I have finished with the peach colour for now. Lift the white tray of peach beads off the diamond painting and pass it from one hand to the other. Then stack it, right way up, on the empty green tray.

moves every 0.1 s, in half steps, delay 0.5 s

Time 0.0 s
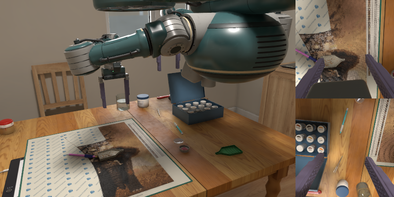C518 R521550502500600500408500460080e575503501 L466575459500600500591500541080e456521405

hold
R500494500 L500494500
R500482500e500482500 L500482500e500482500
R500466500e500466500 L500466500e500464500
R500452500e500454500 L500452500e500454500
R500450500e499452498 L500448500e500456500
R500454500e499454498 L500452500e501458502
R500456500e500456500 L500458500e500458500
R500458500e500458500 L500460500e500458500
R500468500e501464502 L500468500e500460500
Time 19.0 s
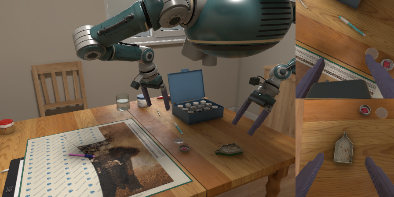C518 R581595440444582485474500597080e660514445 L508583471521594528581499441079e459511415

hold
hold
hold
hold
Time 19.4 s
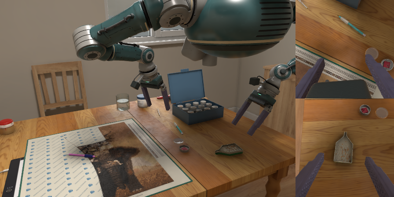C518 R581595440444582485474500597080e660514445 L508582471521594528581499441079e459511415

done
